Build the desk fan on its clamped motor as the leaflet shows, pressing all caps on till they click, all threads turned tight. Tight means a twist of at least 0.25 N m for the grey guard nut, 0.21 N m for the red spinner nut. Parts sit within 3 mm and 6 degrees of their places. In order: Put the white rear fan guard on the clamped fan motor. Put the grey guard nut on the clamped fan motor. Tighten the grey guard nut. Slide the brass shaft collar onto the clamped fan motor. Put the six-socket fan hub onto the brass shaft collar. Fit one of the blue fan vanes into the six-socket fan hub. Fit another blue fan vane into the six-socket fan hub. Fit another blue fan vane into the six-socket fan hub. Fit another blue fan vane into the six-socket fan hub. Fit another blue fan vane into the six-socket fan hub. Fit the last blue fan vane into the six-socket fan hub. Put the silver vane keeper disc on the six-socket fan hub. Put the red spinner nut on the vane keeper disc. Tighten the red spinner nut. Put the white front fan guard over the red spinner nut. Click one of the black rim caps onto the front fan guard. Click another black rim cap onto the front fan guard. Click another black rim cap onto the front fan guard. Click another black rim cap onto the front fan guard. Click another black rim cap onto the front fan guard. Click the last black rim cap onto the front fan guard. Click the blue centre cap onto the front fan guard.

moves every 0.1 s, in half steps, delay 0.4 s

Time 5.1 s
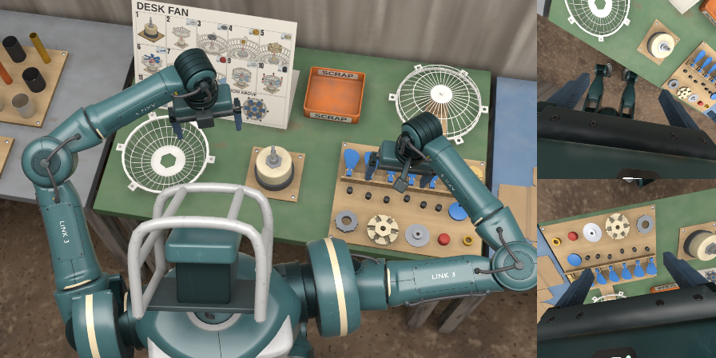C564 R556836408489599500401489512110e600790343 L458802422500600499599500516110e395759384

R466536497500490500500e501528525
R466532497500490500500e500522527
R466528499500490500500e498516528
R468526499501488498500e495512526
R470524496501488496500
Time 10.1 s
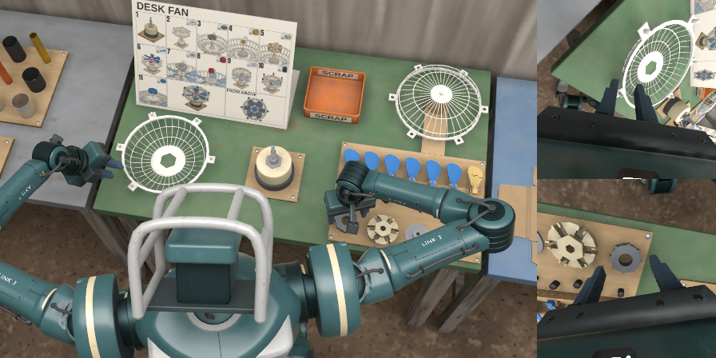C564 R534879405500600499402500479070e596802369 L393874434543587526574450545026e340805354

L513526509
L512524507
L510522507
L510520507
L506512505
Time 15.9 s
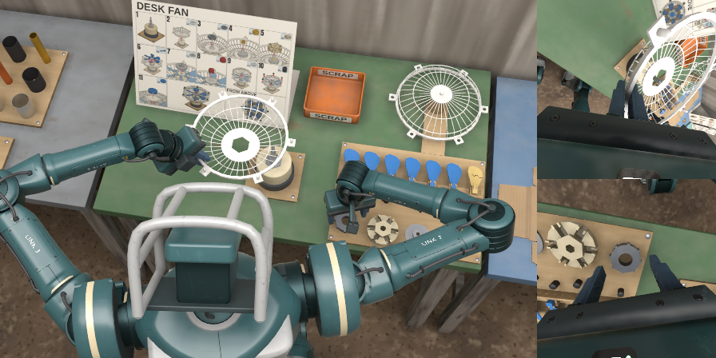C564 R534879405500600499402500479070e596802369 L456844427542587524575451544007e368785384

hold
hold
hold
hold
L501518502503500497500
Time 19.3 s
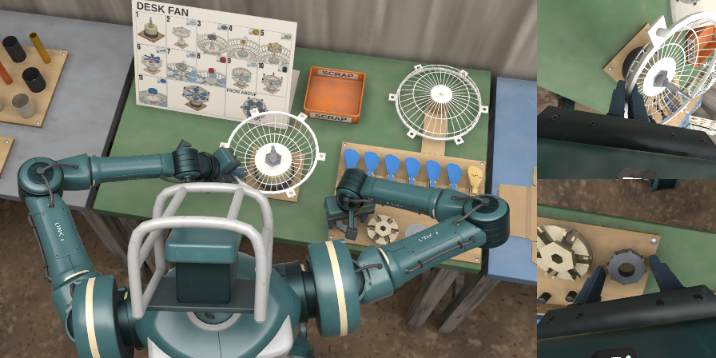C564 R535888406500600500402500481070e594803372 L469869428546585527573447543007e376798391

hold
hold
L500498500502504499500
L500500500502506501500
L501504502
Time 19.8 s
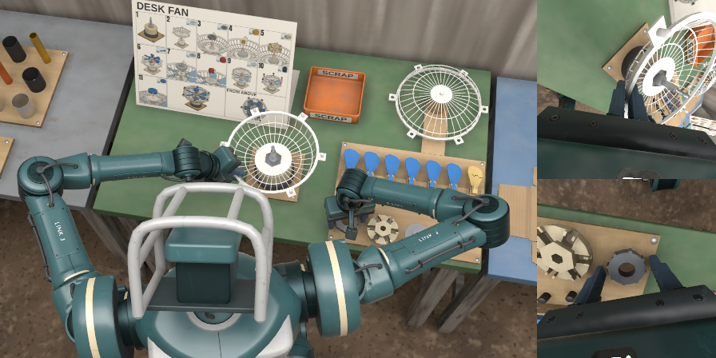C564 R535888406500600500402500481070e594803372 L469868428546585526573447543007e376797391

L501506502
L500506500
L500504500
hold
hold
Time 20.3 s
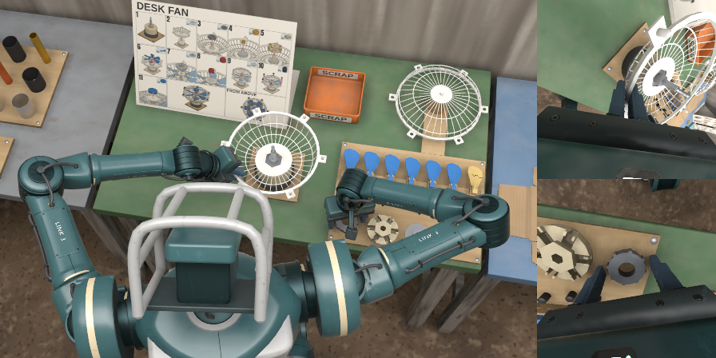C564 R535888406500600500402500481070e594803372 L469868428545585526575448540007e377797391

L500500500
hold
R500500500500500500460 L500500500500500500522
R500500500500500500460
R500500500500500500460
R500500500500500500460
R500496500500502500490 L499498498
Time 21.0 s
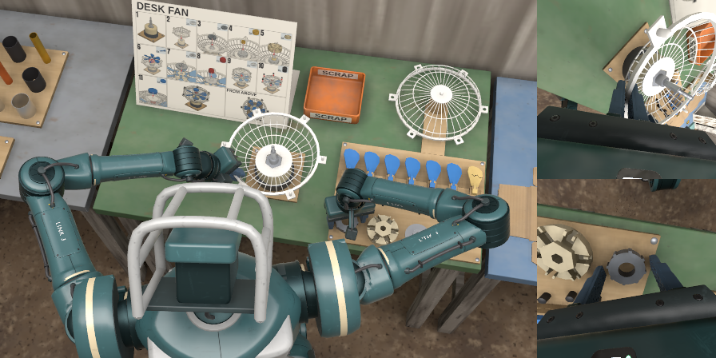C564 R535888406500600500402500481070e594803372 L469869428546585526575447540008e377798391

R500476500500502500490 L490482493
R497448503500498500490 L478460488
R488418510500488500500 L461436480499500502500
R475400520500478500500 L447422474494500508500
R454398536500470500500 L426422469488500522500
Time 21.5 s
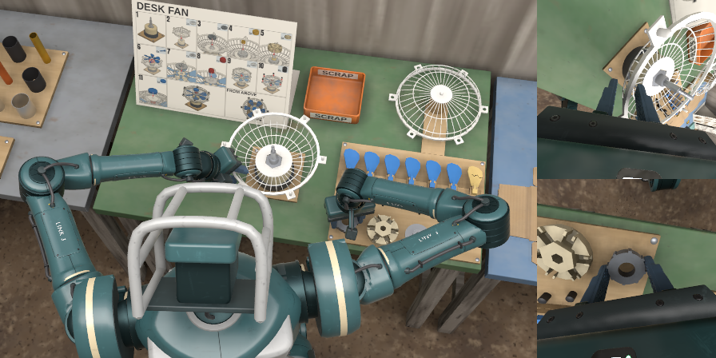C564 R535888406500600500402500482055e595803371 L469869428546585526575448540029e376797391

R437406550499466498500 L409428468481500535500
R424420560499464498500 L395436468476500540500e479434463
R413432567500464500500 L387444469476500540500
R408444571500466500500 L390454472476500540500
R405454574501466502500 L397462476479500535500
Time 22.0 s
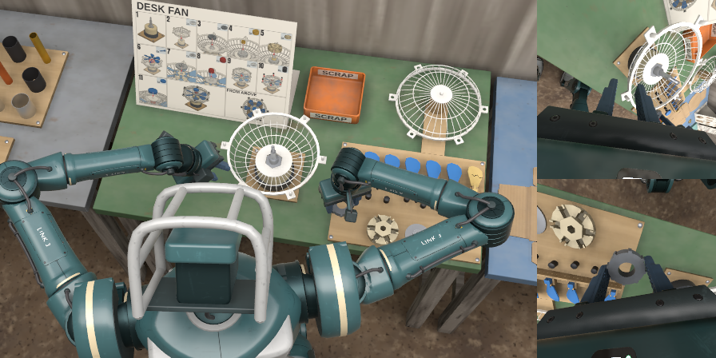C564 R527864411500600501406500465055e591797378 L454850422536591521580458543029e366783382

R407466573501466502500 L420474484485500525500
R410478570502468501500 L447486489492498515500
R428498554502476499500 L474496495
R452514537502486499500 L491500498499500502500
R478516519
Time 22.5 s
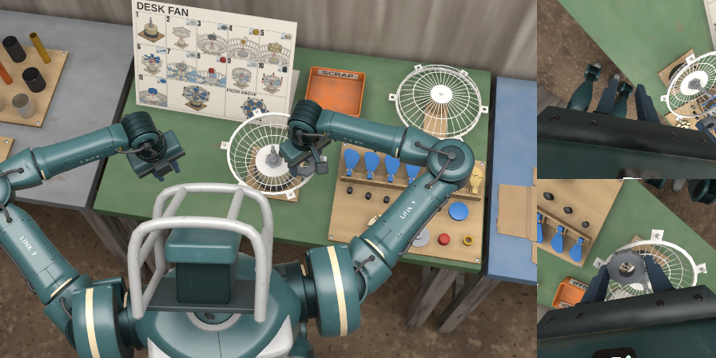C564 R504848430500600500423500436055e569788401 L427837414504600502588495547029e361774373

R495512506
R501508502
hold
hold
hold
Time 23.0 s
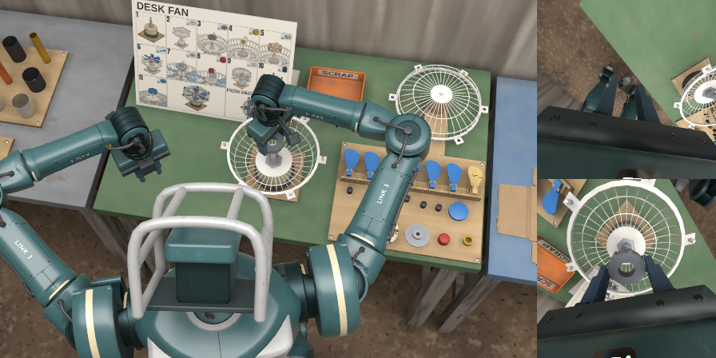C564 R490848440500600500434500425055e557788408 L422836413499600500588500548029e359774372

R502504499
R502510499
R502512499498500501500e500500500
R502512499e500500500
R500510500e500502500
R500514500e502502499
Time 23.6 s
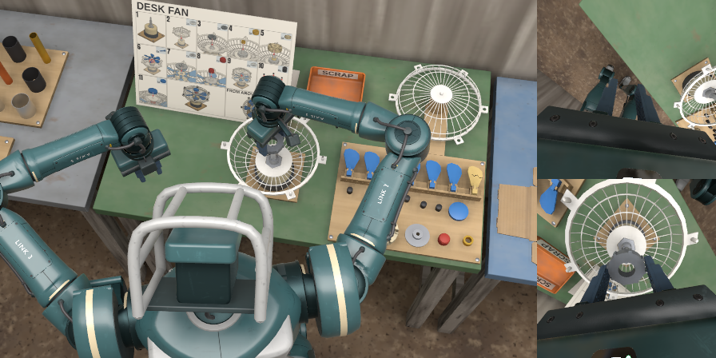C564 R490850440500600501433501425055e558789408 L422836413499600500588501548029e360774372

R500524500e501510502
R499536498e497518505
R499544498e497522505
R500544500e501516502
R500540500
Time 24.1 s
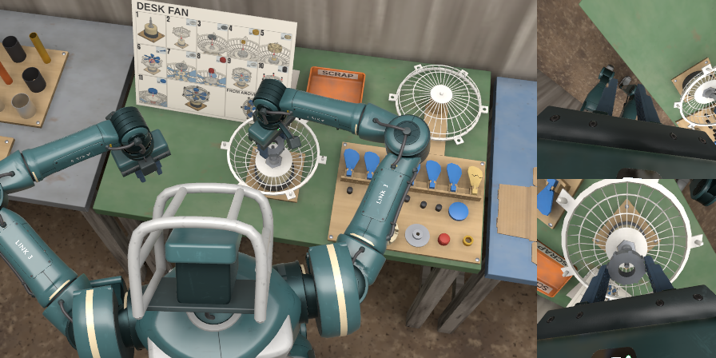C564 R490853440500600500433500425055e557790409 L422836413499600500588501548029e360774372

R500532500
R500524500
R500518500
R500514500
R500514500
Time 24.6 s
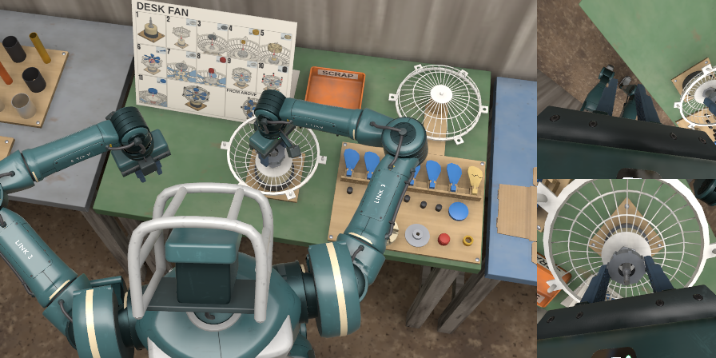C564 R490864440500600500433500425055e557795410 L422836413499600500588501548029e360774372

hold
R500504500
hold
hold
R500502500500544500500
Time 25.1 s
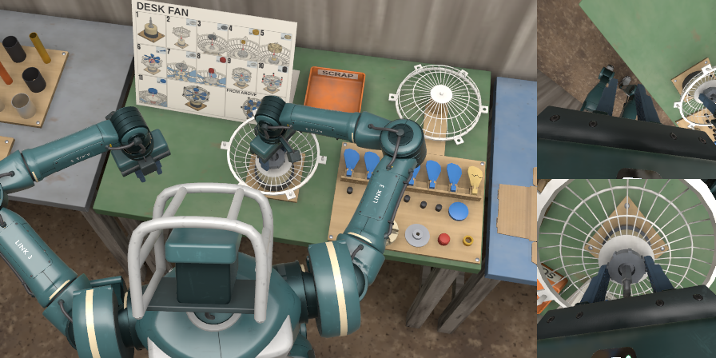C564 R490869440500600500433500425055e556796410 L422836413499600500588501548029e360774372

R500502500500590500500
R500502500500610500500
R502502499499612502500e498496501
R502502499499610502500
R502502499501610502500
R502502499501612502500
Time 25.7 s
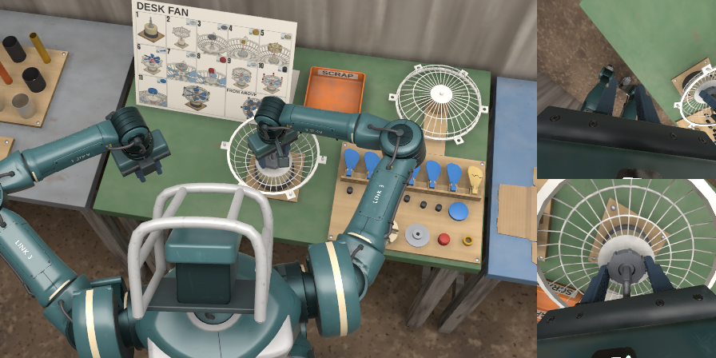C564 R490869440500600500405500469055e556797410 L422836413499600500588501548029e360774372

R502502499499612502500e498496501
R502502499499612502500
R502502499501612502500
R504500499501612502500
R504500499501610502500e503490497
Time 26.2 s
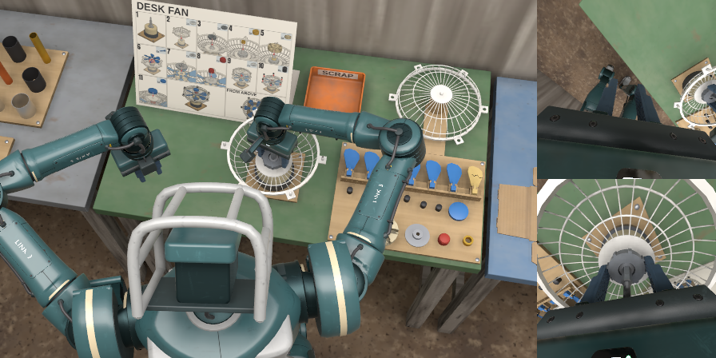C564 R490869440500600500423500564055e556795410 L422836413499600500588501548029e359774372

R504500499501610502500
R504500499500612500500
R504500499500612500500
R503500497500612500500
R503500497500612500500e498494501
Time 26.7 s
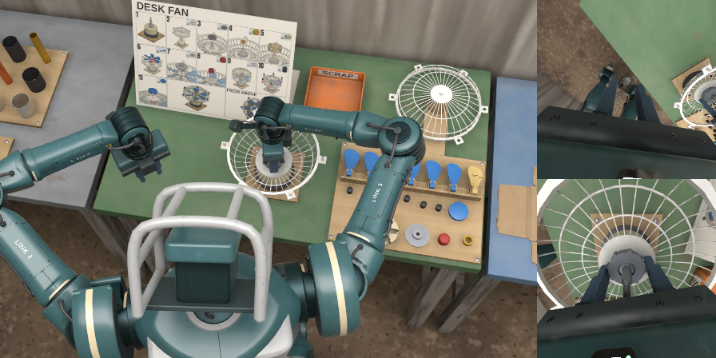C564 R490869440500600500515500599055e556794410 L422836413499600500588501548029e360774372

R503500497498612501500
R503500497498610501500
R503500497498610501500e499488498
R503500495499612502500
R503500495499612502500
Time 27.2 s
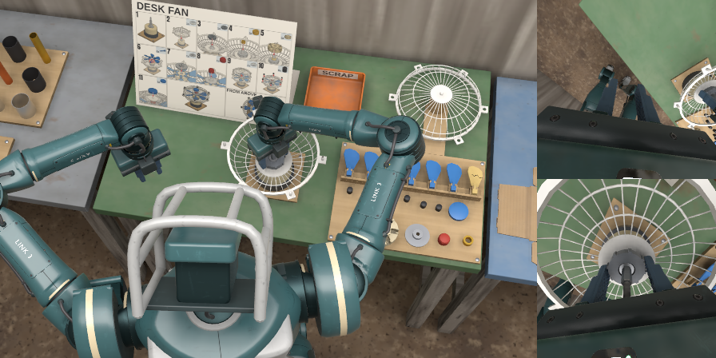C564 R490869441500600501592500538055e555793410 L422836413499600500588501548029e359773372

R503500495499612502500
R501498496499612502500
R501498496499610502500
R501498496501610502500e501488498
R501498498501612502500
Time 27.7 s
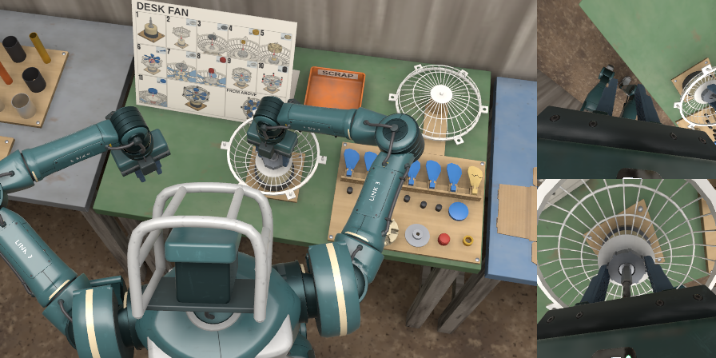C564 R490869441501600500581499441055e554792410 L422836413499600500588501548029e360774372

R501498498501604502500
R501498498501566502500
hold
hold
hold
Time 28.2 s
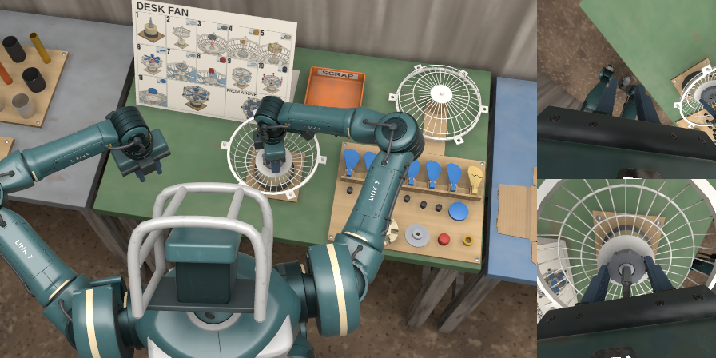C564 R490869440500600500494500400055e554790410 L422836413499600500588501548029e360774372

R500500500
hold
hold
hold
R500500500500500500514
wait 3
R500500500500484500500
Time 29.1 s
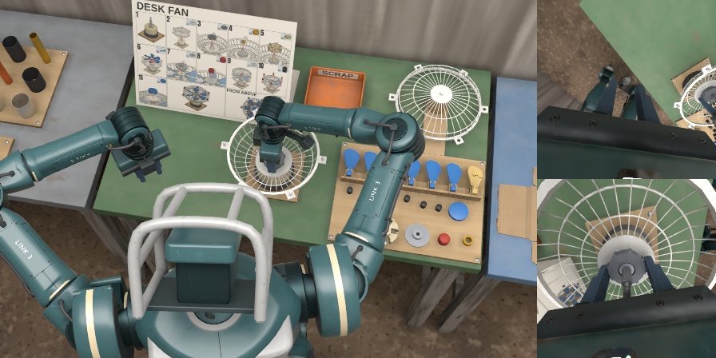C564 R490869440500600500484500401055e554790410 L422836413499600500588501548029e360774372

R499498498500444500500
R499498498500410500500
R500500500502398499500
R500500500502396499500
R500500500500394500500
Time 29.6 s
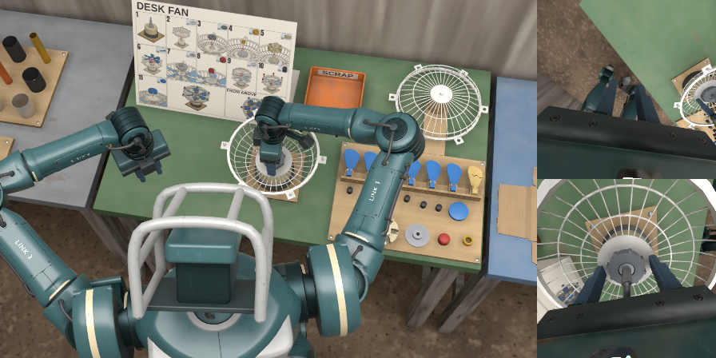C564 R490869440500600499494499400069e554791410 L422836413499600500588501548029e360774372

R500500500500394500500e502502499
R500500500500394500500
R500500500500394500500
R500500500500394500500
R500500500501394502500
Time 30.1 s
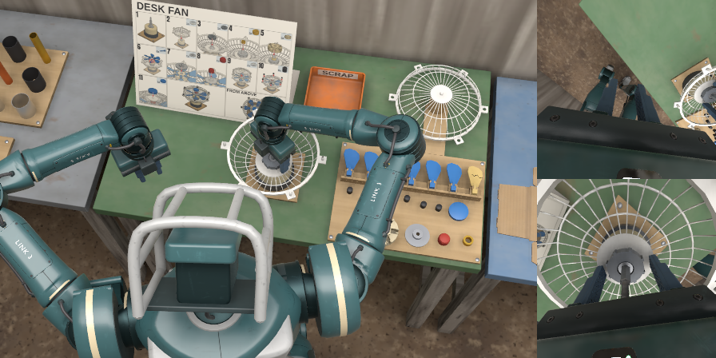C564 R490869440500600500578500437069e555793410 L422836413499600500588501548029e360774372

R500500500501396502500e500500500
R500500500500396500500
R500500500502394499500
R500502500500394500500
R500500500500394500500
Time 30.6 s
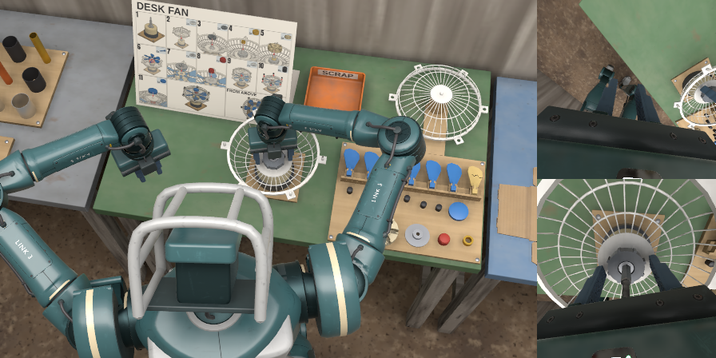C564 R490869440499600499595501530069e556794410 L422836413499600500588501548029e360774372

R500500500500394500500
R500500500500394500500e500500500
R500500500501396502500
R500498500501396502500
R500500500500394500500
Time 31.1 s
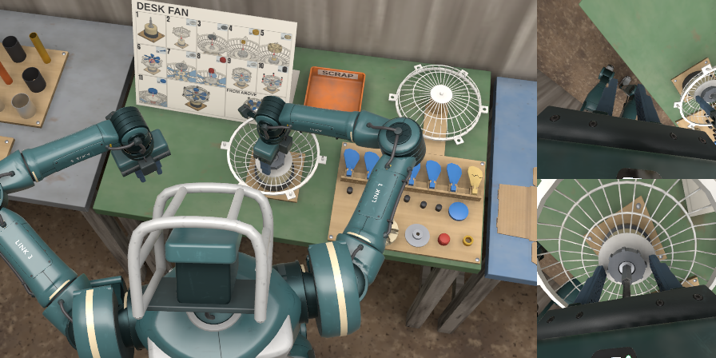C564 R490869440500600499528501596069e556796410 L422836413499600500588501548029e360774372

R500500500502394499500e500502500
R500500500502394499500
R500500500500394500500
R500502500500394500500
R500500500500394500500e500498500
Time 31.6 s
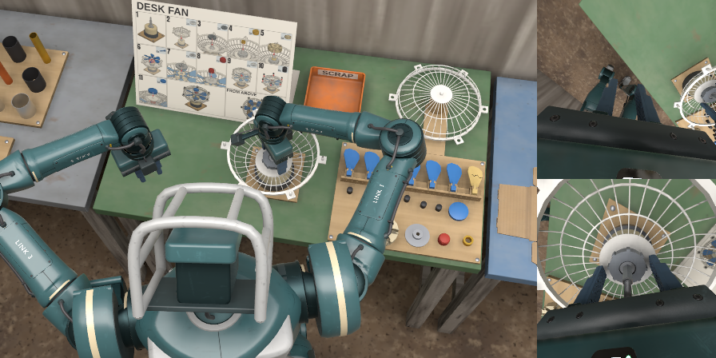C564 R490869440500600499436500577069e556796410 L422836413499600500588501548029e360774372

R500500500500394500500
R500500500500394500500
R500500500500412500500
R500500500500452500500
R500500500
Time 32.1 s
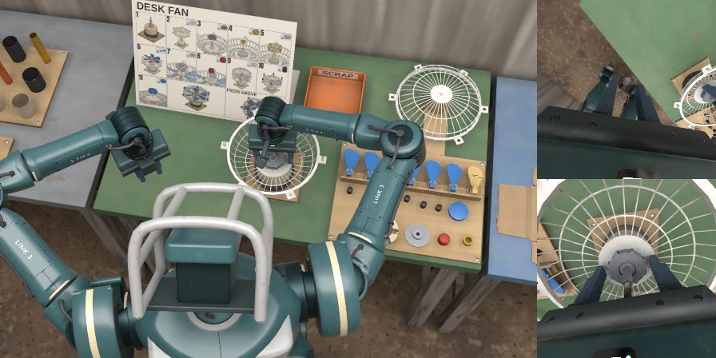C564 R490869440500600499401500489069e556797410 L422836413499600500588501548029e360774372

hold
hold
R500500500500500500460
R500500500500500500460
R500500500500500500460
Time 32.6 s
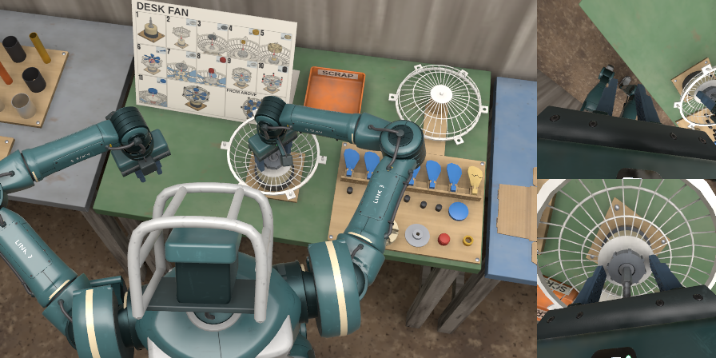C564 R490869440500600499418499442069e557798410 L422836413499600500588501548029e359774372

R500500500500500500460
R500500500500500500490
R500500500500500500490
R500500500500518500490
R500500500500560500500e496494501
R500500500500596500500
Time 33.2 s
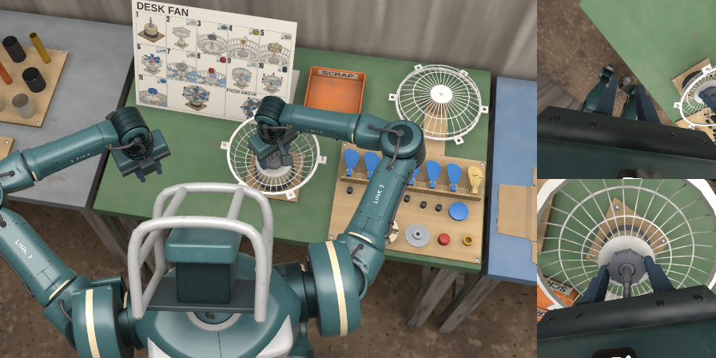C564 R490869440500600499418499442055e557798410 L422836413499600500588501548029e359774372

R500500500500608500500
R500500500499612498500
R502500499499612498500e496492501
R502500499499612498500
R502500499499612498500
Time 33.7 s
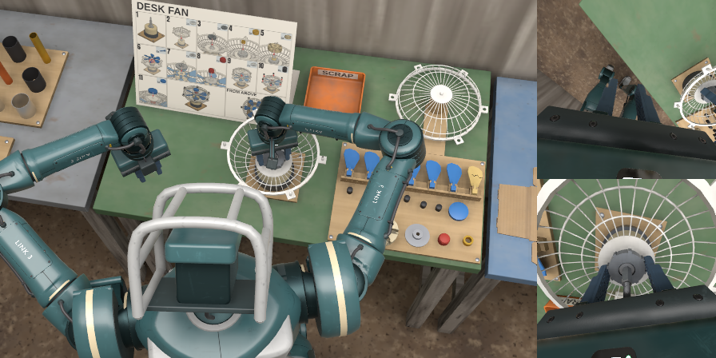C564 R490869440500600499400500498055e556797410 L422836413499600500588501548029e360774372

R504500499499612498500
R504500499499612498500e496494501
R504500499498612499500
R504500499498614499500
R506500498498614499500
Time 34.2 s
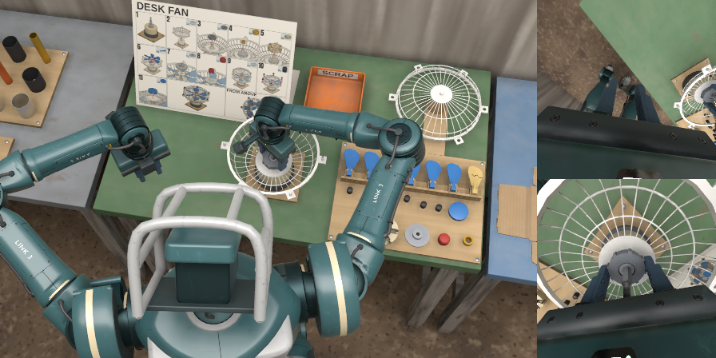C564 R490869440500600500447500585055e556796410 L422836413499600500588501548029e359774372

R505500496498612499500e496492501
R505500496498612499500
R505500496496612499500
R505500494496612499500
R505500494498612499500e499488498
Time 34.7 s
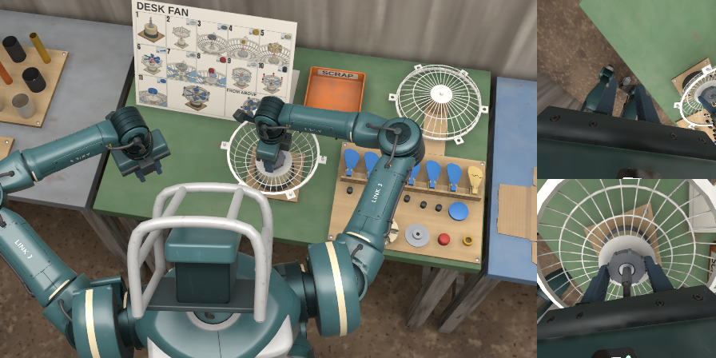C564 R490869441500600500547500588055e556795410 L422836413499600500588501548029e359774372

R503500495498612499500
R503500495498612499500
R503500495498612501500
R502500493498612501500
R500500494498612501500e496492501
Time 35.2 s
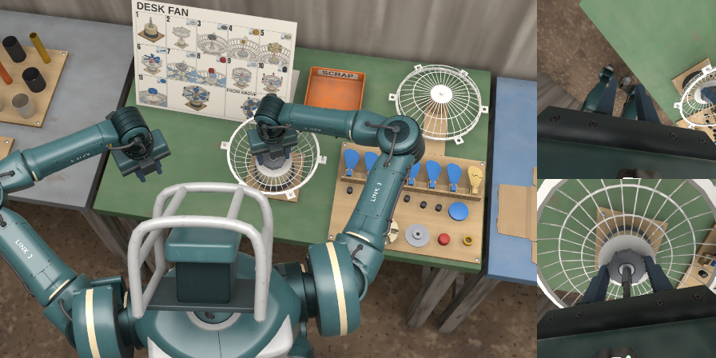C564 R490869441500600500600500504055e555793410 L422837413499600500588501548029e360774372

R501500496498612501500
R501500496498612501500
R501500496498612501500
R499500496498594501500e499488498
R499500496498552501500
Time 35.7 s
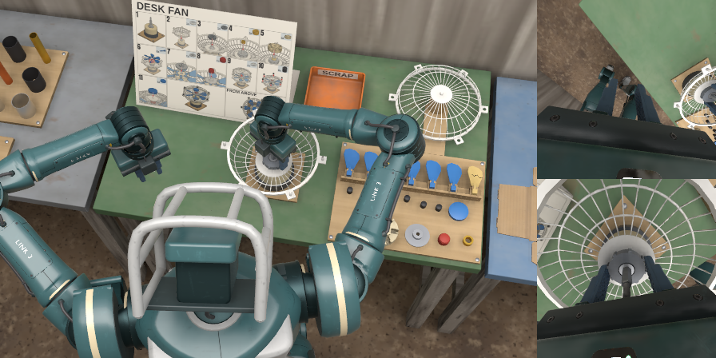C564 R490869441500600500554500416055e555792410 L422836413499600500588501548029e360774372

hold
hold
R499500498498500501514
hold
hold
